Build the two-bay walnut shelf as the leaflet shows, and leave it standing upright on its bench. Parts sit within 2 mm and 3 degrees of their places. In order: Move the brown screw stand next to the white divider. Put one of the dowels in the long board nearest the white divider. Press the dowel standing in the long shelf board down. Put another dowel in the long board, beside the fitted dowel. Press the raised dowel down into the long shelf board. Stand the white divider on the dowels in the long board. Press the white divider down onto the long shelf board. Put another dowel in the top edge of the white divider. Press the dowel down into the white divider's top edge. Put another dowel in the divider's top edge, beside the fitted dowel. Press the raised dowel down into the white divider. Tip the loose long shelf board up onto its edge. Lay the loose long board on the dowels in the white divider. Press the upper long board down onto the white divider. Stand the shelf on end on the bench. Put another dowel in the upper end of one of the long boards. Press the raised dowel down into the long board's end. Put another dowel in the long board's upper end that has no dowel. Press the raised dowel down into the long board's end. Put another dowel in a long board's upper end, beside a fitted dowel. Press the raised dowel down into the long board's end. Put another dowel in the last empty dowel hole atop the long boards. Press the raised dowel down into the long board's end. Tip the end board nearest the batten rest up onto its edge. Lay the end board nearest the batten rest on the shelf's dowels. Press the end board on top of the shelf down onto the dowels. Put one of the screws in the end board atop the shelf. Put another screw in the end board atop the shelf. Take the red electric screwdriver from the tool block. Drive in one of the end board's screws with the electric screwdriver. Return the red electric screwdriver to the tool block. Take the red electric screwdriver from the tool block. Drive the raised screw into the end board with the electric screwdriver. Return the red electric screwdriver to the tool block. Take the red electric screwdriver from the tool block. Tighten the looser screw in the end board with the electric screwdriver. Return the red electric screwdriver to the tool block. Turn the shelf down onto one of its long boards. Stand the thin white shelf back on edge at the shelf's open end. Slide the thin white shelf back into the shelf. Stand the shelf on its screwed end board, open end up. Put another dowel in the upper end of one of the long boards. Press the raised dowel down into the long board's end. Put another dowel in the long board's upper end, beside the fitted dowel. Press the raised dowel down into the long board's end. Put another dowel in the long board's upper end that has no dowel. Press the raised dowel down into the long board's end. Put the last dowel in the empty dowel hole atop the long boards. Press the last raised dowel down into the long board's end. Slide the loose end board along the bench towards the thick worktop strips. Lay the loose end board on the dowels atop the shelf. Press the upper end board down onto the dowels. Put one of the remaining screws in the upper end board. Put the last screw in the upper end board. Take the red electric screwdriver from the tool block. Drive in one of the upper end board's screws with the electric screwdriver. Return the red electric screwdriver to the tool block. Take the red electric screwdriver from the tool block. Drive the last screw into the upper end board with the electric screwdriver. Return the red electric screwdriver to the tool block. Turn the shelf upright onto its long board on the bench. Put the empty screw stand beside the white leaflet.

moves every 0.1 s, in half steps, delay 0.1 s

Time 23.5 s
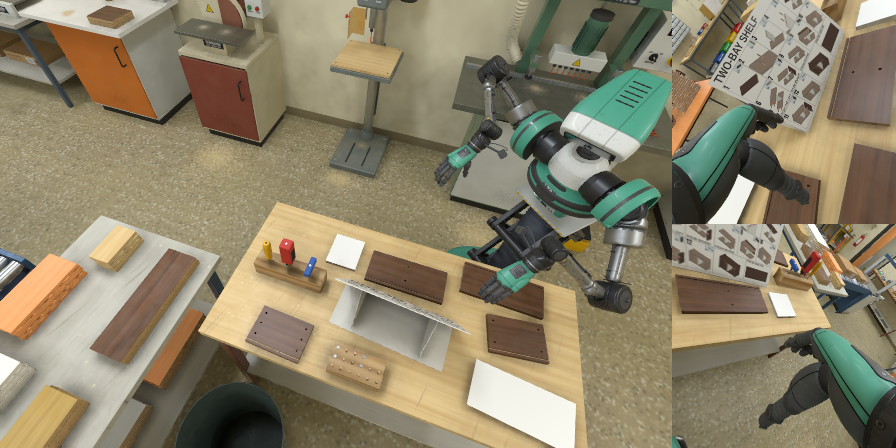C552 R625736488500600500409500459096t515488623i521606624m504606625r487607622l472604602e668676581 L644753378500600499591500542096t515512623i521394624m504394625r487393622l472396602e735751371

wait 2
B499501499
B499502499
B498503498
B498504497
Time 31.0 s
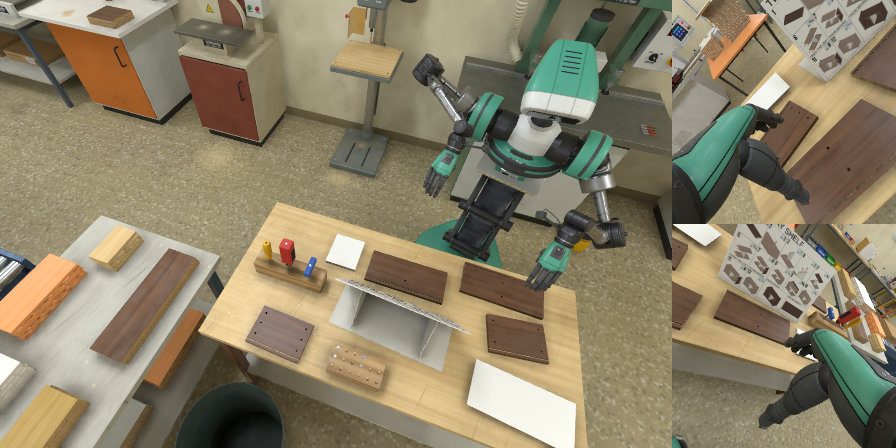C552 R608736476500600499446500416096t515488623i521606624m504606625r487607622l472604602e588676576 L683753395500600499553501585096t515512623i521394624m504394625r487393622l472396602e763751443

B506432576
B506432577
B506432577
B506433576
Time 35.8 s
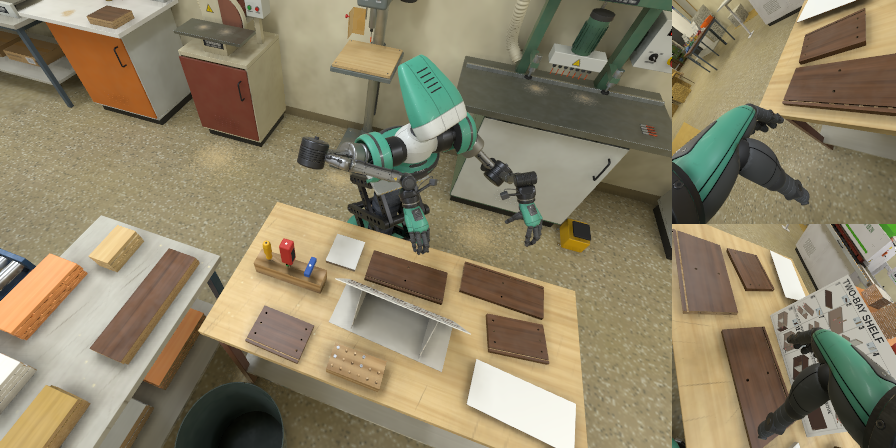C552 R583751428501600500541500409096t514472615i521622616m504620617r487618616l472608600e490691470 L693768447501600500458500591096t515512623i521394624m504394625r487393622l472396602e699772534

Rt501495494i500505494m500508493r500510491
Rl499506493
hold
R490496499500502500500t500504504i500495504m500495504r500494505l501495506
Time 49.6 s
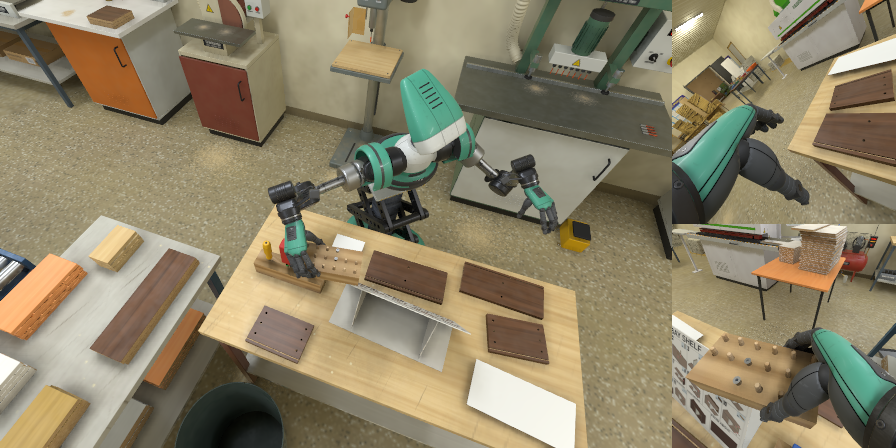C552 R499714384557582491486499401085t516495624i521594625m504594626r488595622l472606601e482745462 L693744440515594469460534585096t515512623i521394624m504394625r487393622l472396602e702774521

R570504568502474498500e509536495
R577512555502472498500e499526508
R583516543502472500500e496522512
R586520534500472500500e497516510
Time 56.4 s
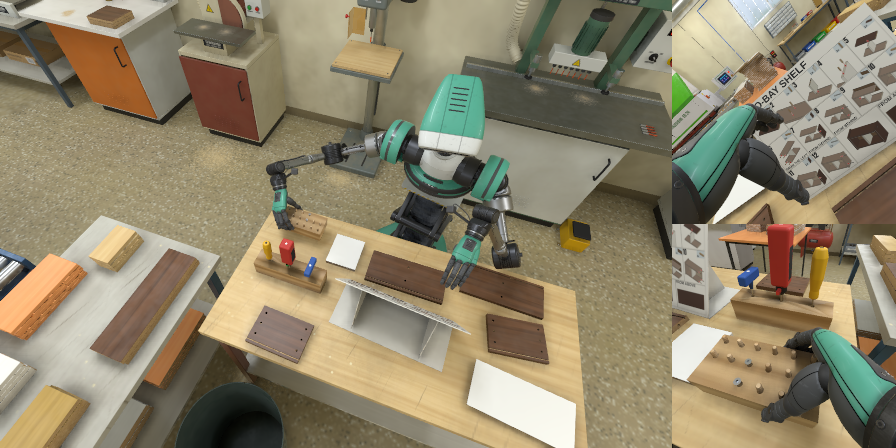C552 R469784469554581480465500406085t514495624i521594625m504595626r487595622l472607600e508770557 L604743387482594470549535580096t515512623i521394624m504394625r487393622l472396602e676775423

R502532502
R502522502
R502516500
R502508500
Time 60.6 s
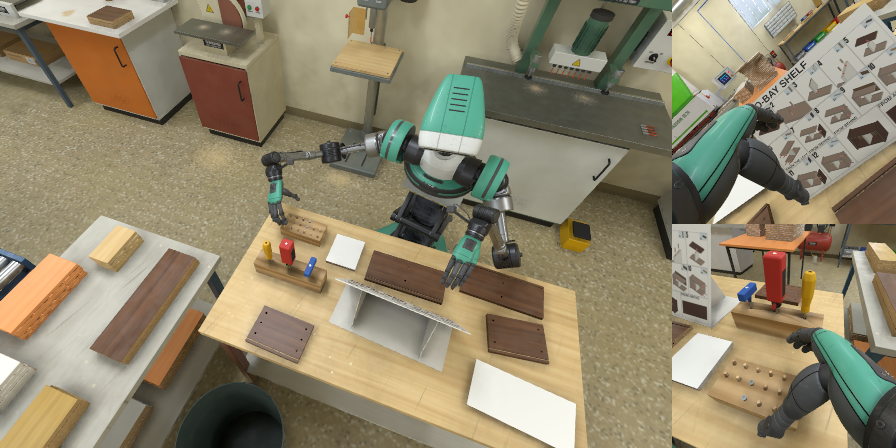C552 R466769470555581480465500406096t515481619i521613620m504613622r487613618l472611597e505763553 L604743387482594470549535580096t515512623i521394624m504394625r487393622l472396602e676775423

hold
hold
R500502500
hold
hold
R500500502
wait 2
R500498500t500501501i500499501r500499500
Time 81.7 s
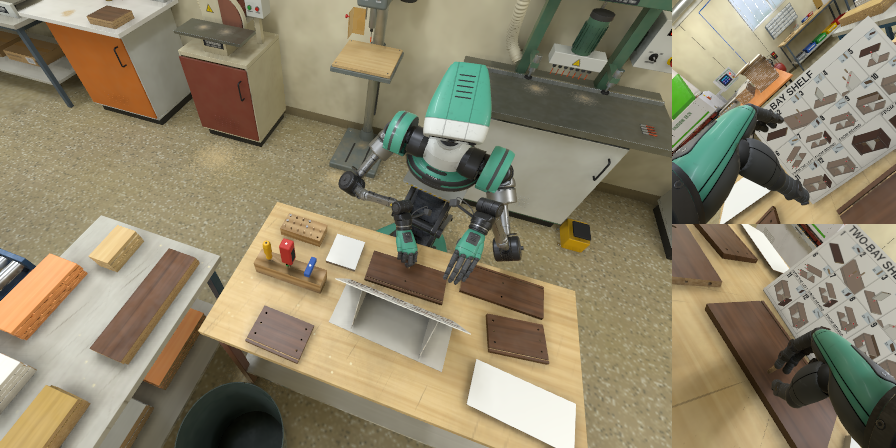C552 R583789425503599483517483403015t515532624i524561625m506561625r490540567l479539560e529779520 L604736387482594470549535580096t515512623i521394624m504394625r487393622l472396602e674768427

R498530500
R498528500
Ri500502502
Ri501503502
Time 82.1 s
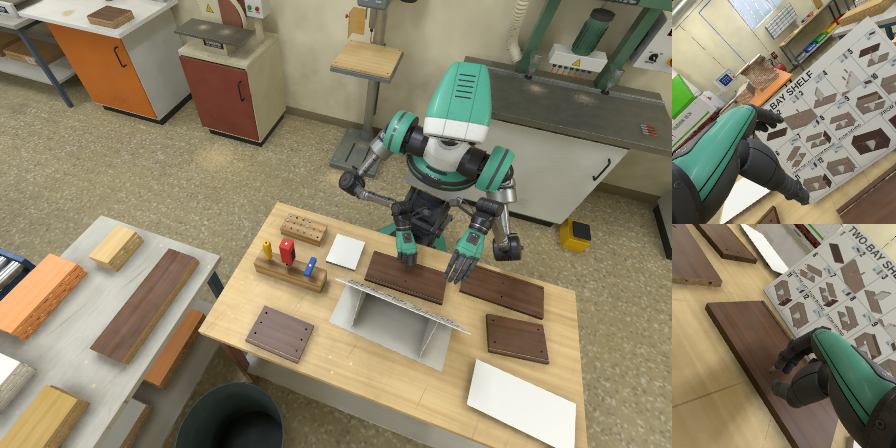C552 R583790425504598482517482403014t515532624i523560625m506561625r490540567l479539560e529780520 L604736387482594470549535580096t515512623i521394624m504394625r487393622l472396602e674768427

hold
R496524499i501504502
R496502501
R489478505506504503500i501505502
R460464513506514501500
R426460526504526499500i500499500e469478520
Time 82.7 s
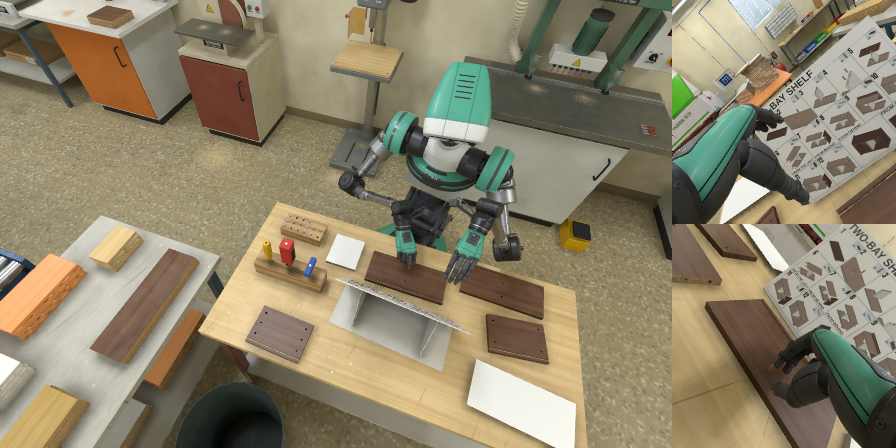C552 R581787426503599484515484402016t515532624i524564627m506561625r490540567l479539560e528778519 L604736386482594470549535580096t515512623i521394624m504394625r487393622l472396602e674768427

R405470534504534499500i499498499
R397476535506536499500
R395482532506536499500i500499499
R395482532506536499500
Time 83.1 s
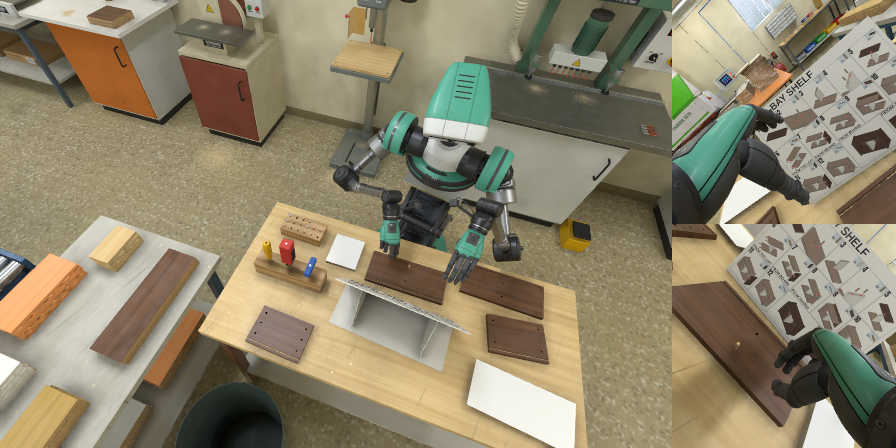C552 R561781433501599487491487401015t515532624i524562626m506561625r490540567l479539560e521775529 L604736387482594470549535580096t515512623i521394624m504394625r487393622l472396602e674768427

R395482534506536499500
R395482534506536499500
R395482534506536499500
R395482532506536499500
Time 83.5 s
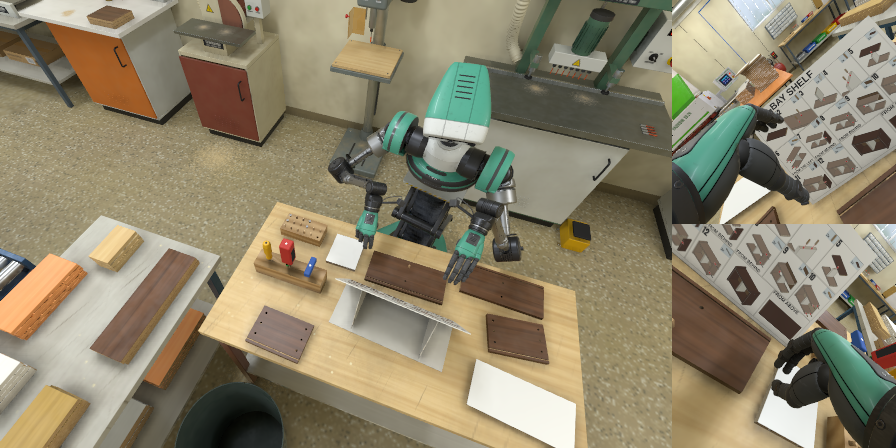C552 R538777440500600491465492407015t515532624i524562625m506561625r490540567l479539560e515771537 L604736387482594470549535580096t515512623i521394624m504394625r487393622l472396602e674768427

R395482532506536499500e478472531
R395482532506536499500
R395480534506538501500
R397482535504538501500
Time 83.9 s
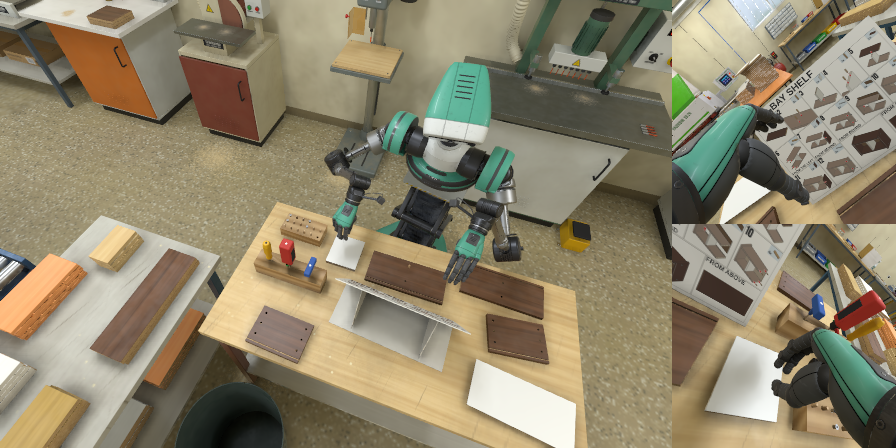C552 R516774448499600495442496419015t515532624i524562625m506561625r490540567l479539560e511766544 L604736387482594470549535580096t515512623i521394624m504394625r487393622l472396602e674768427

R397482533504536499500
R399486531506534499500
R414502527506530501500
R435522520504522501500
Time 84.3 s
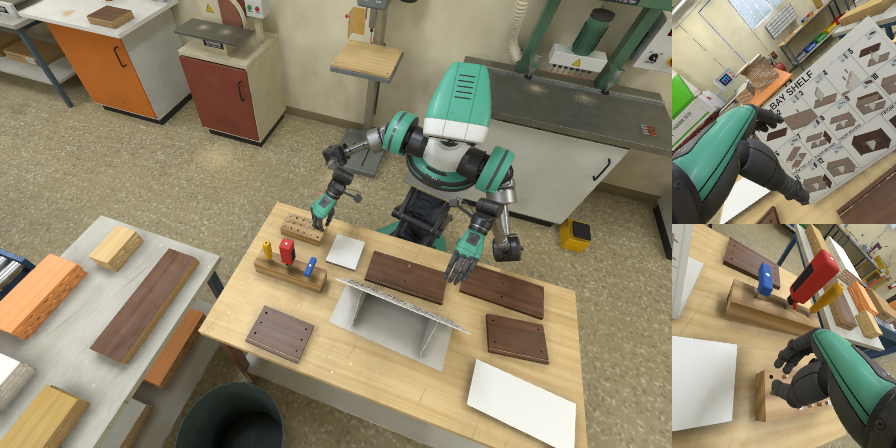C552 R494770455500600499423499437015t515532624i524562625m506561625r490540567l479539560e509762547 L604736387482594470549535580096t515512623i521394624m504394625r487393622l472396602e674768427

R464538511502512500500
R489544505
R500530502
R502512500
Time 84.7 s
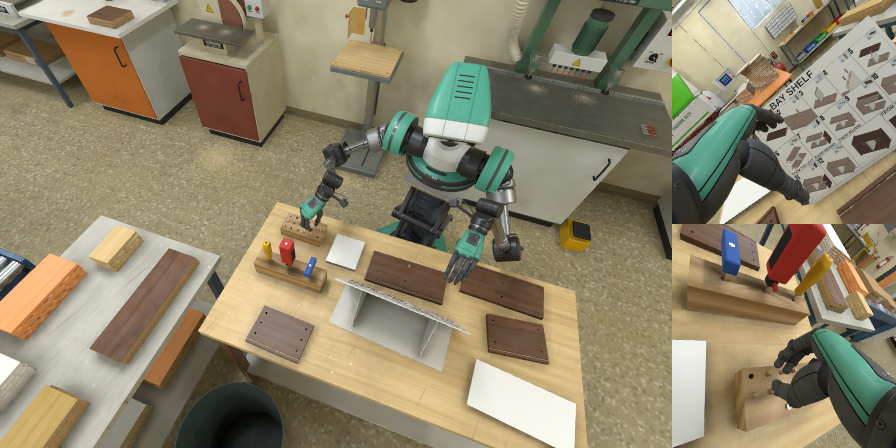C552 R487778457500600500418500443015t515532624i524562625m506561625r490540567l479539560e510764550 L604736387482594470549535580096t515512623i521394624m504394625r487393622l472396602e674768427

hold
hold
hold
hold
R495510495
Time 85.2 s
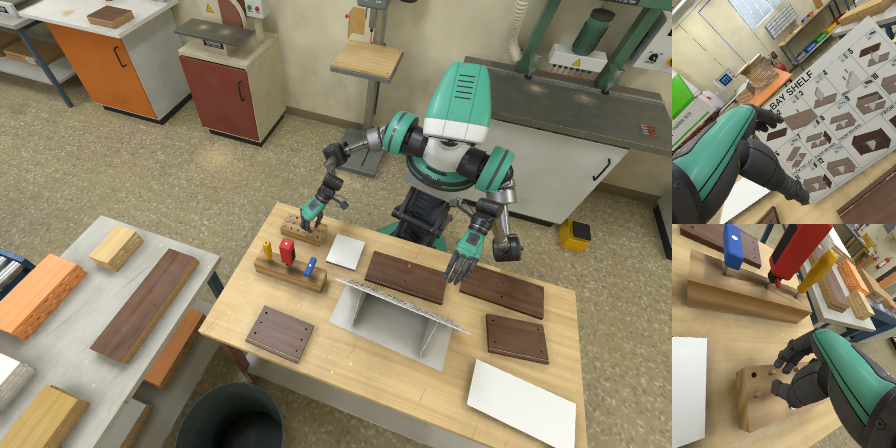C552 R488779457500600500418500443015t515532624i524562625m506561625r490540567l479539560e510764550 L604736387482594470549535580096t515512623i521394624m504394625r487393622l472396602e674768427

R491522491498502500500
R491526491
R493524495
R496520497
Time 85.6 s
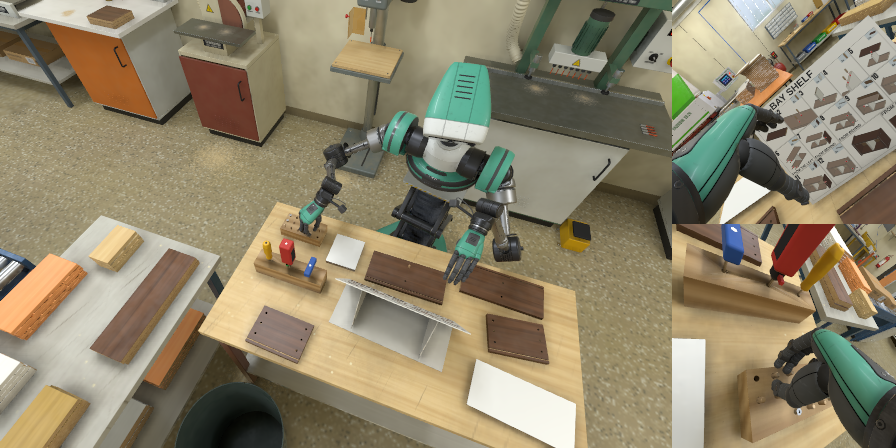C552 R486784455500600500417500444015t515532624i524562625m506561625r490540567l479539560e511766550 L604736387482594470549535580096t515512623i521394624m504394625r487393622l472396602e674768427

R500518500
R500510500
hold
Rt500500501m500501500
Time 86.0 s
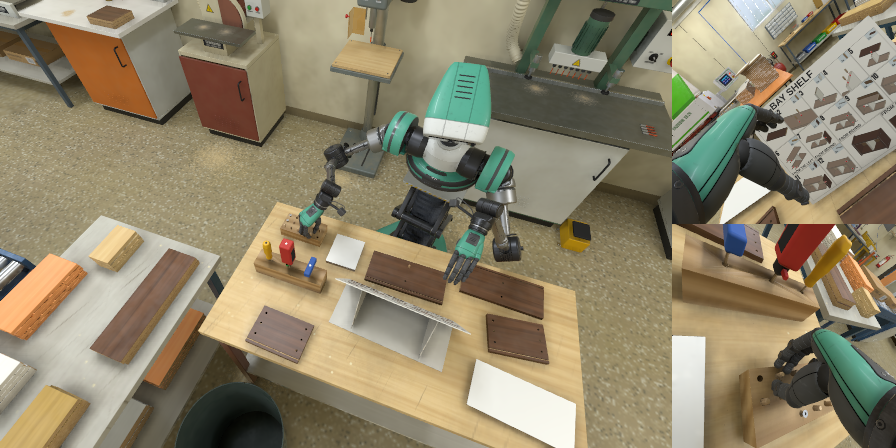C552 R486786455500600500417500444015t515532625i524562625m506562625r490540567l479539560e511766550 L604736387482594470549535580096t515512623i521394624m504394625r487393622l472396602e674768427

hold
hold
R500502500
R500504500
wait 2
R500500500
R500498500t500504500i500497500m500497500
Rt500506500i500495500m500495500
Rt500506500i500494500m500495500
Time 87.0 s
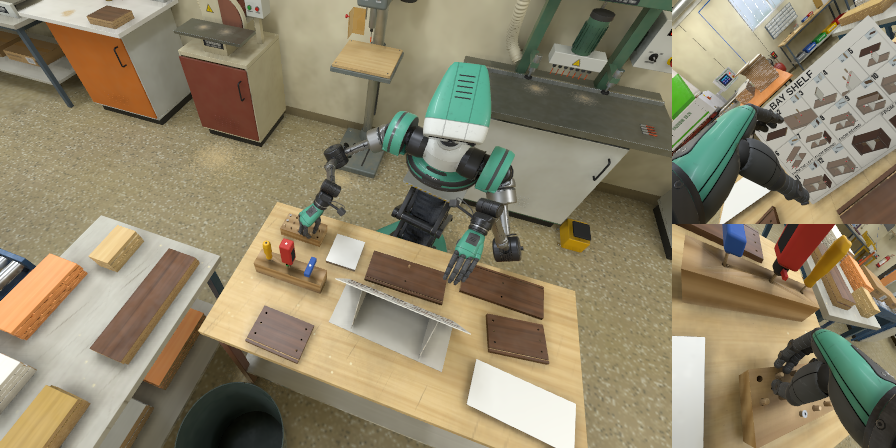C552 R486786455500600500417500444012t515533625i524561626m506561625r490540567l479539560e511766550 L604736387482594470549535580096t515512623i521394624m504394625r487393622l472396602e674768427

Rt500506500i500494500m500495500
Rt500506500i499494500m500495500
Ri499494500m500495500
Rt500504499i499498499m500499499
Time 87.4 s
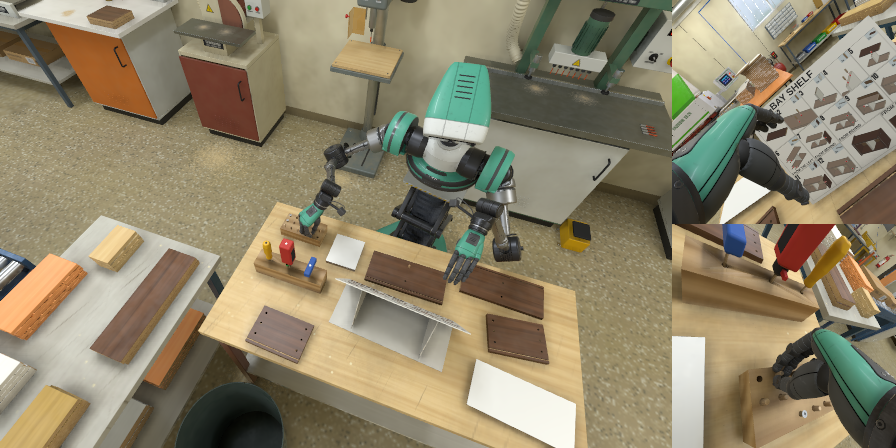C552 R486786455500600500417500444000t515539625i524554626m506555626r490540567l479539560e511766550 L604736387482594470549535580096t515512623i521394624m504394625r487393622l472396602e674768427

Rt500506498i499498499m500499499r500501498l500500499
Ri499499498m500499498r500500497l500500497
Rt500505498i500501499m500498499
Rr500500497
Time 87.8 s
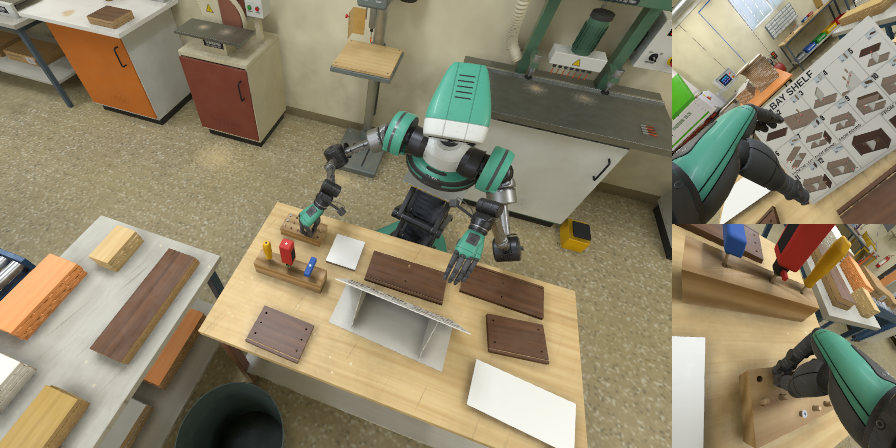C552 R486786455500600500417500444000t515541625i523552626m506556625r490540564l479539558e511766550 L604736387482594470549535580096t515512623i521394624m504394625r487393622l472396602e674768427

R500498500
hold
R500498500
hold
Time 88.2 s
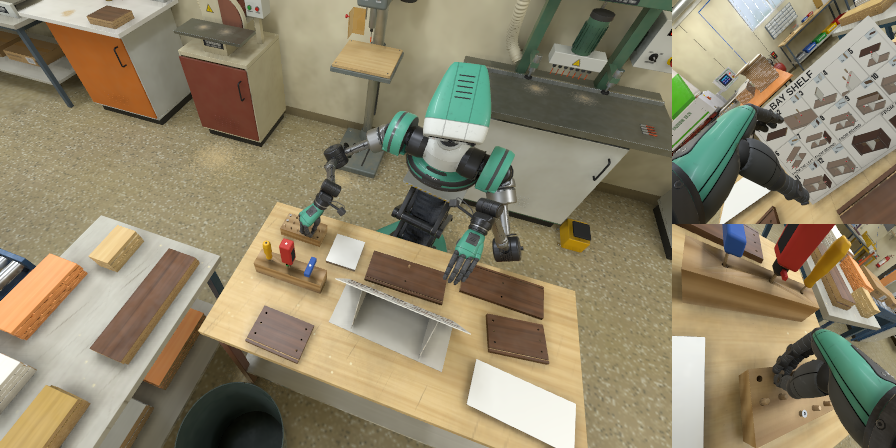C552 R486786455500600500417500444000t515541624i523553625m506556626r490540562l478539557e511766550 L604736387482594470549535580096t515512623i521394624m504394625r487393622l472396602e674768427

hold
hold
hold
hold
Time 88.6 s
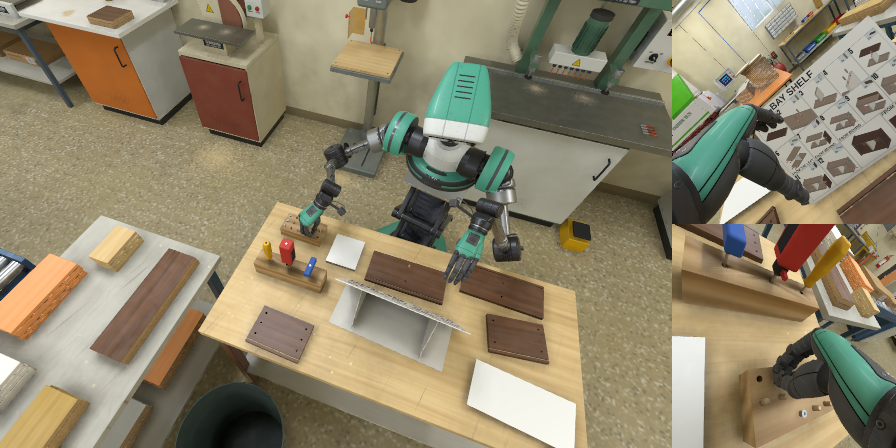C552 R486786455500600500417500444000t515541624i523553625m506556626r490540562l478539557e511766550 L604736387482594470549535580096t515512623i521394624m504394625r487393622l472396602e674768427

hold
hold
hold
hold
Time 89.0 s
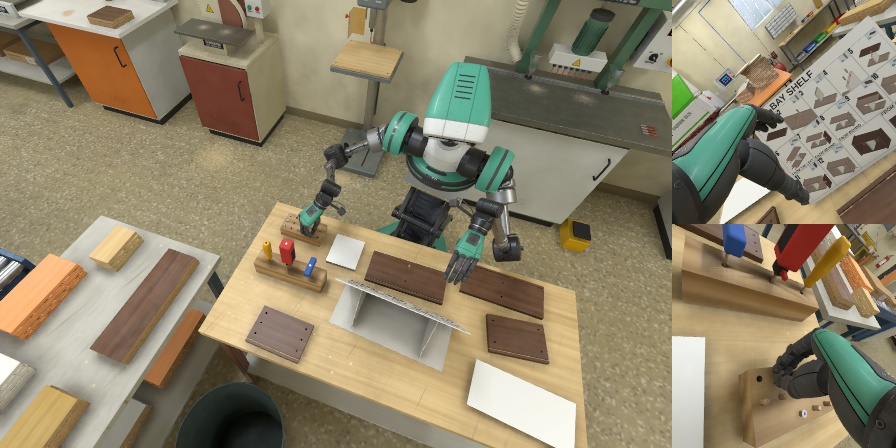C552 R486786455500600500417500444000t515541624i523553625m506556626r490540562l478539557e511766550 L604736387482594470549535580096t515512623i521394624m504394625r487393622l472396602e674768427

hold
R500484500
R500466500e493484493
R504448499500498500500
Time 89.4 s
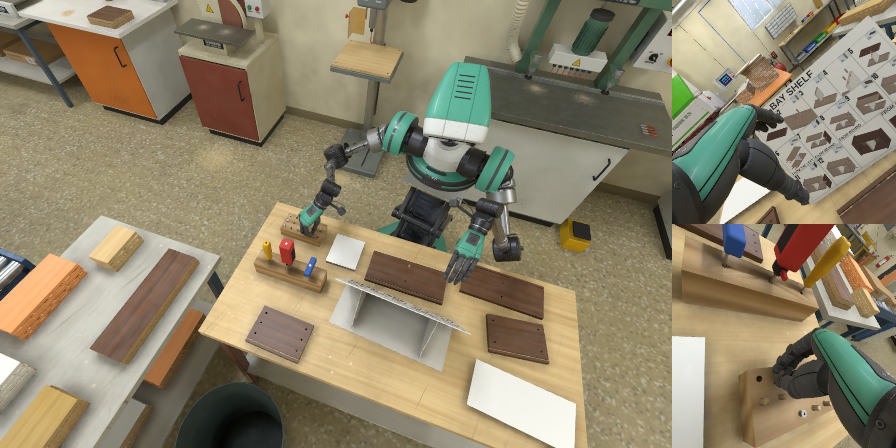C552 R486784455500600499417500444000t515541624i523553625m506556626r490540562l478539557e511765549 L604736387482594470549535580096t515512623i521394624m504394625r487393622l472396602e674768427

R515440494500496500500
R550458476500490500500
R582482458500486500500
R597498450500482500500
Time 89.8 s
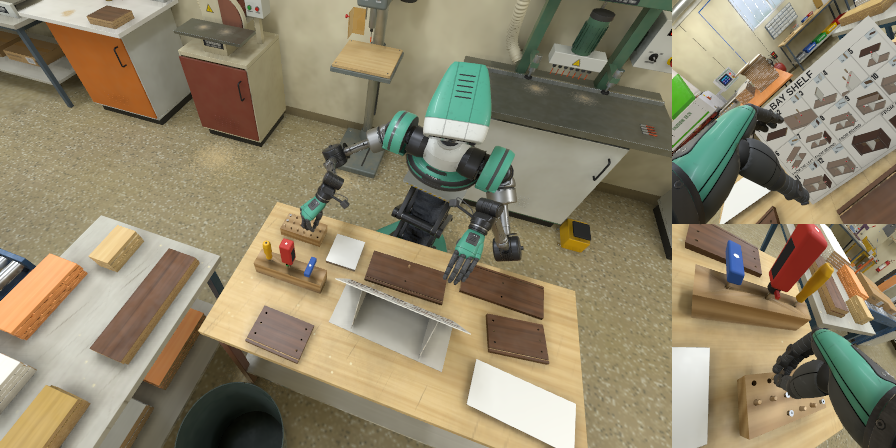C552 R493774452500600499420499439000t515541624i523553625m506556626r490540562l478539557e511764542 L604736387482594470549535580096t515512623i521394624m504394625r487393622l472396602e674768427

R599502451500482500500
R601504451500482498500
R601504451500480498500
R601504451500480500500e522506440
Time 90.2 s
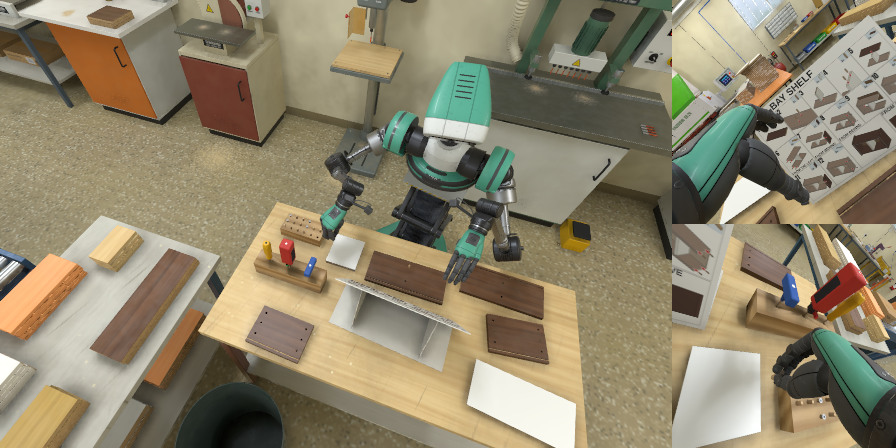C552 R514775441500600500429500430000t515541624i523553625m506556626r490540562l478539557e515767530 L604736387482594470549535580096t515512623i521394624m504394625r487393622l472396602e674768427

R602504449500482500500
R602504449500482500500
R599504451500480500500
R599504451500480498500
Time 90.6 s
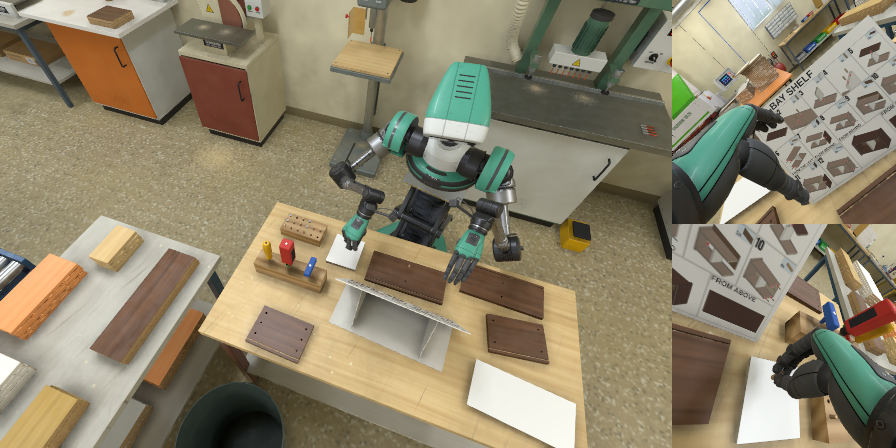C552 R535776430500600500440500420000t515541624i523553625m506556626r490540562l478539557e521768517 L604736387482594470549535580096t515512623i521394624m504394625r487393622l472396602e674768427

R601504451498482498500
R601504451498482500500
R599504451498482500500e544492443
R599504451500482500500e536476444
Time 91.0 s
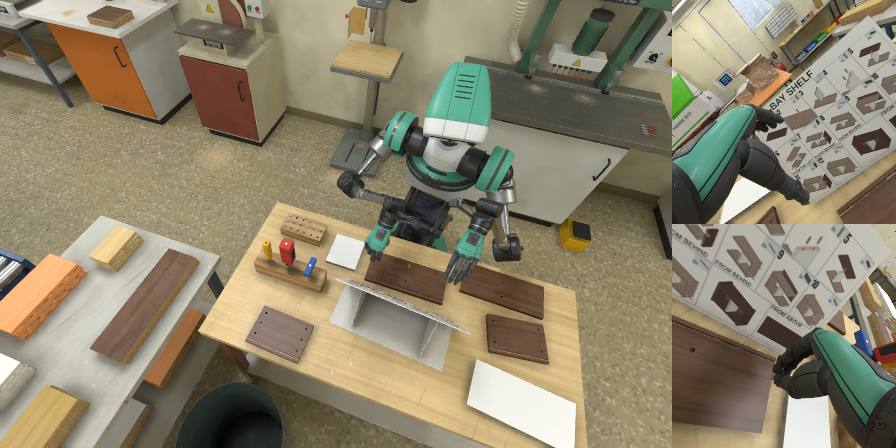C552 R557777419500600500451500413000t515541624i523553625m506556626r490540562l478539557e531768504 L604736387482594470549535580096t515512623i521394624m504394625r487393622l472396602e674768427

R599506453500482500500e525458447
R588512457498482500500e522460457
R573522465498486498500e526480469
R543536479498492498500
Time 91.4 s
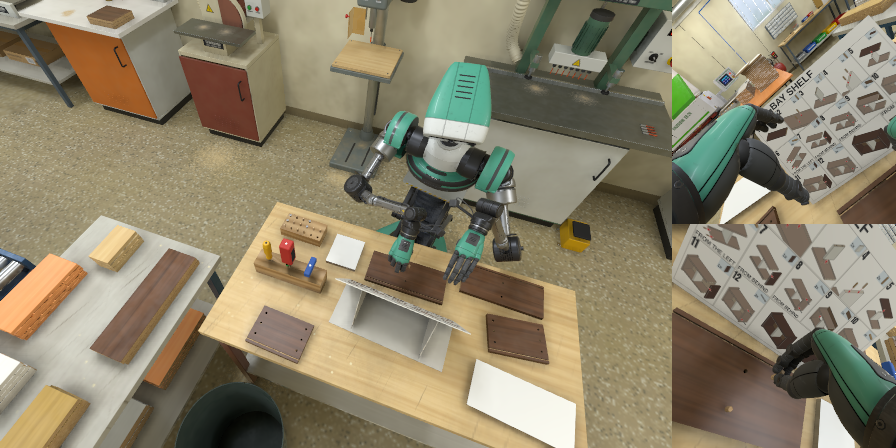C552 R576779409500600500463500407000t515541624i523553625m506556626r490540562l478539557e537761495 L604736387482594470549535580096t515512623i521394624m504394625r487393622l472396602e674768427

R515542492
R502530500
hold
R500500500
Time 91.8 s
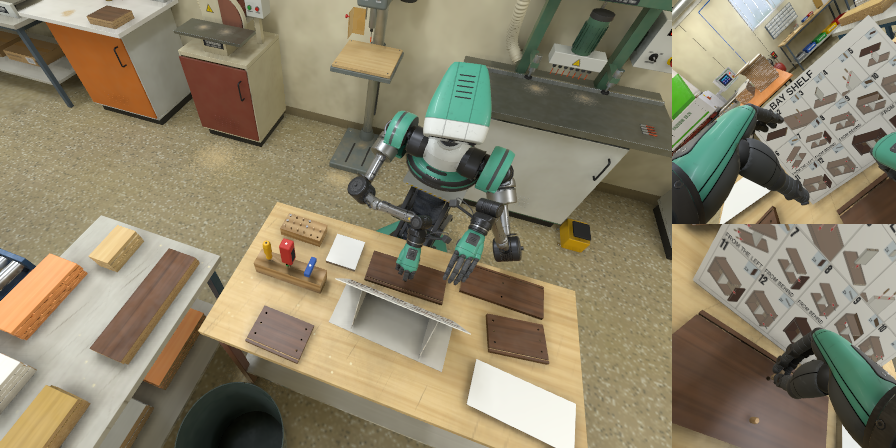C552 R580786407500600500465500406000t515541624i523553625m506556626r490540562l478539557e538764495 L604736387482594470550535580096t515512623i521394624m504394625r487393622l472396602e674768427

hold
R500500500
R502506502493500505500
R503512504487500508500
R503514504487500510500
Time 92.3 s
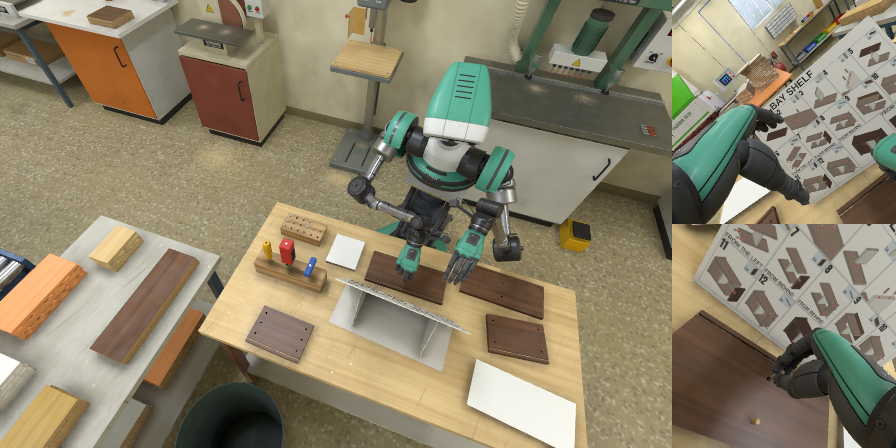C552 R580787407498600496465496406000t515541624i523553625m506556626r490540562l478539557e537765496 L604736387482594470549535580096t515512623i521394624m504394625r487393622l472396602e674768427

R502512502489500509500
R500510500493500505500
R498512500
R498510500
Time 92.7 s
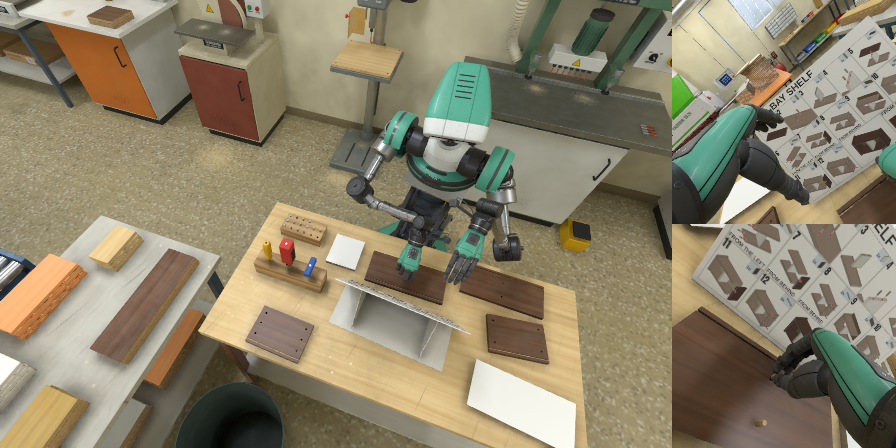C552 R580789407493599490465488407000t515541624i523553625m506556626r490540562l478539557e537766498 L604736387482594470549535580096t515512623i521394624m504394625r487393622l472396602e674768427

R500510502
hold
hold
hold
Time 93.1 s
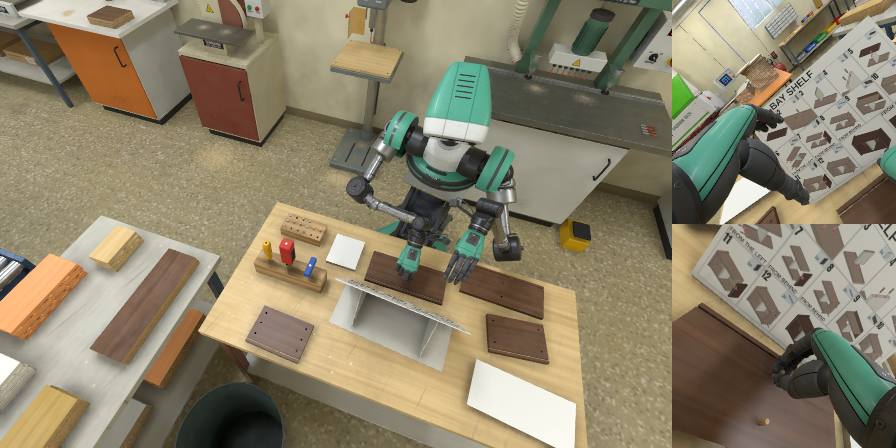C552 R580791408493599490465488407000t515541624i523553625m506556626r490540562l478539557e537767498 L604736387482594470549535580096t515512623i521394624m504394625r487393622l472396602e674768427

Rt500503499m500499499l500501499
Rt500498500i500503500m500502500r500500501l500500501
Rt500492500i500507500m500505500r500500502
Rt500491500i500508500m500506500l501499503
Ri500507500m500505500r500500502
Ri500503500m500502500r500500502
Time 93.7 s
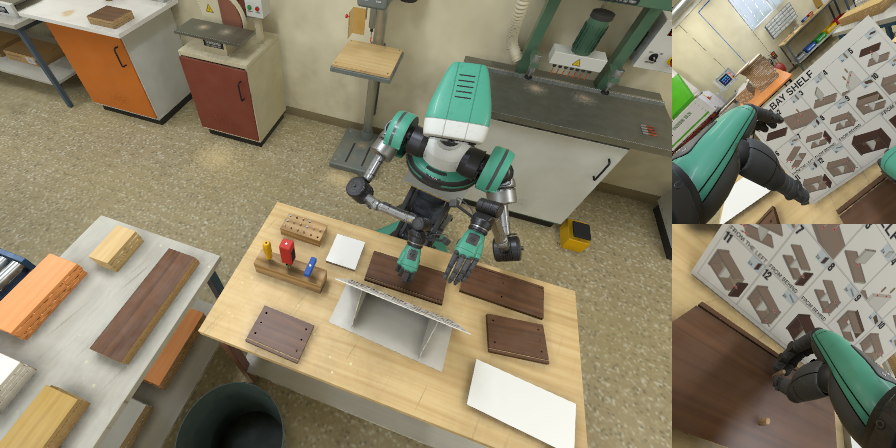C552 R580791408493599490465488407012t515534624i523560625m506561625r490540564l479539558e537767498 L604736387482594470549535580096t515512623i521394624m504394625r487393622l472396602e674768427

Rl500500501
hold
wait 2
R500490500
R500474500
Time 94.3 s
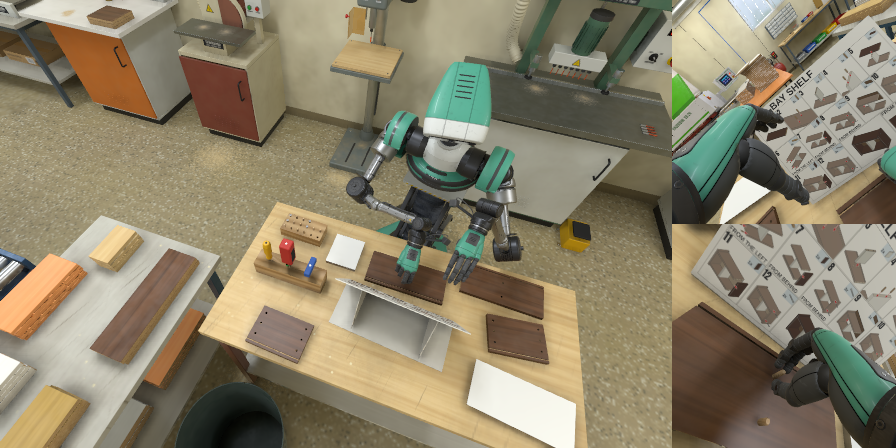C552 R580791408493599490465488407015t515532624i523562625m506562625r490540566l479539560e537767498 L604736387482594470549535580096t515512623i521394624m504394625r487393622l472396602e674768427

R497472508
R493486519
R491504521
R494516511
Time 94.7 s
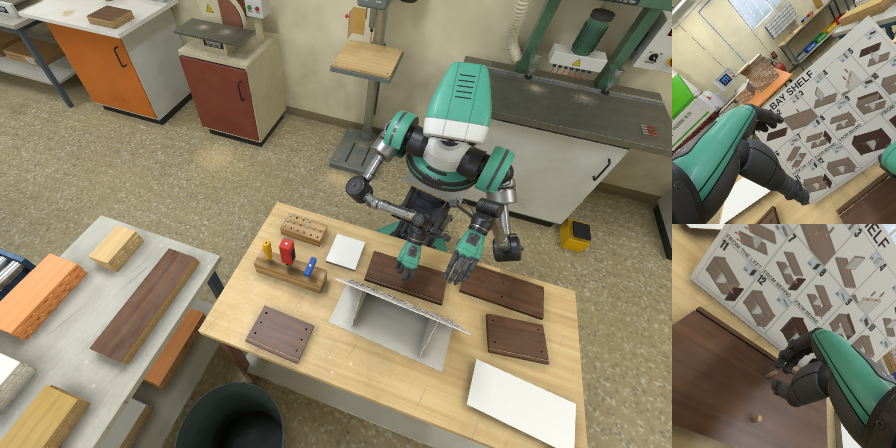C552 R579787410493599490465488407015t515532624i523562625m506562625r490540566l479539560e535766499 L604736387482594470549535580096t515512623i521394624m504394625r487393622l472396602e674768427

R498524502
R498528500
R498530500e497504504
R498530500
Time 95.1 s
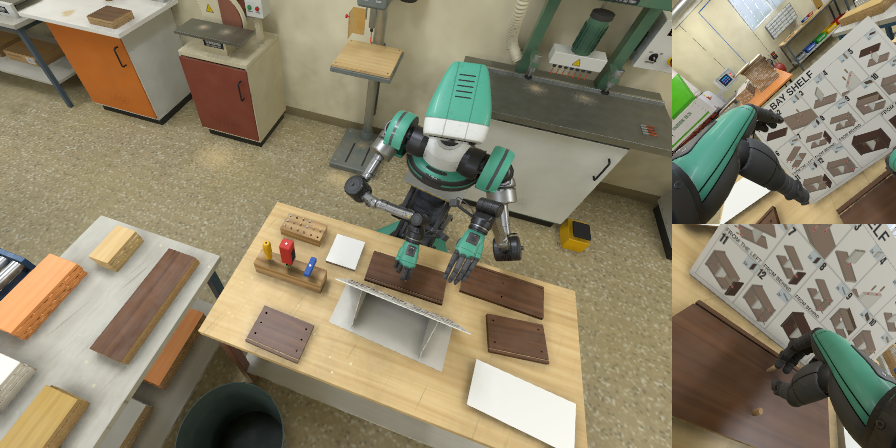C552 R579789410493599488465486407015t515532624i523561625m506562625r490540566l479539560e535767500 L604736387482594470549535580096t515512623i521394624m504394625r487393622l472396602e675768427

R498530500i501501501
Ri501501502
Ri501502502
Ri501503502
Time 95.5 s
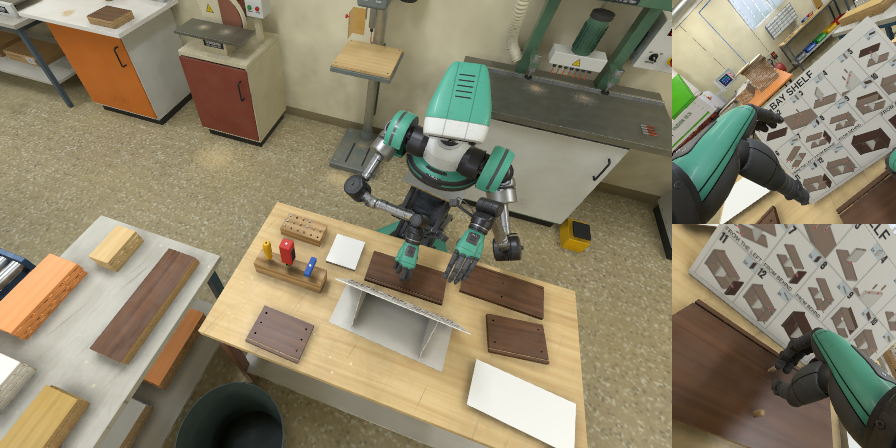C552 R579790410493599487465485407014t515532624i523560624m506562625r490540566l479539560e534767501 L604736387482594470549535580096t515512623i521394624m504394625r487393622l472396602e674768427

Ri501504502
Lt500501500i500498500
Ri501505502 Lt500507497i500492496m500495498r500498499
Lt498514492i500486492m500487492r500491495l499495497
Ri501505503 Lt500520488i500480487m500484489r500488492l499491494
Ri501506503 Lt500517487i500481485m500485488r500480486l498484486
